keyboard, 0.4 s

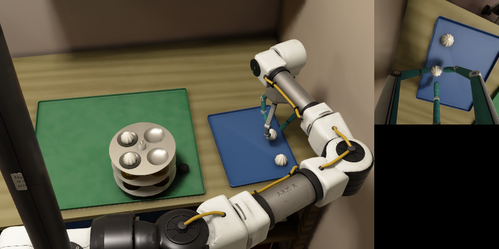R 270 1113 930, 0 100 0, -100 0 0, 42, tips 0 -27 199, 24 14 199, -24 13 199. Base. Camera 1164, 0 76 65, 100 -1 0

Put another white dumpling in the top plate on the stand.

> d1 f17 x10 thumb 0 3 0 index -3 -2 -1 middle 3 -1 -1
